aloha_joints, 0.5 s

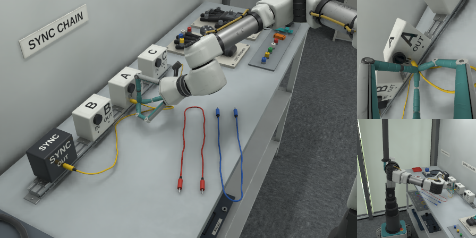R joints 88 41 -99 109 -155 60 82, 699 -78 34, 82 13 -56, -55 -9 -83, 2, tips 0 -2 162, 8 6 165, -8 5 166. Torso joints 318. Base. Camera 90 590 714, 42 -64 -64, -83 -55 0
[1.533, 0.716, -1.727, 1.911, -2.710, 1.046, 1.425, 0.01, 0.000, -0.002, 0.162, 0.008, 0.006, 0.165, -0.008, 0.005, 0.166, 0.318, 0.000, 0.000, 0.000]

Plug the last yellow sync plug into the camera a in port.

[1.532, 0.683, -1.723, 1.829, -2.691, 1.006, 1.397, 0.00, 0.000, -0.004, 0.166, 0.002, 0.001, 0.165, -0.001, 0.000, 0.165, 0.317, 0.000, 0.000, 0.000]
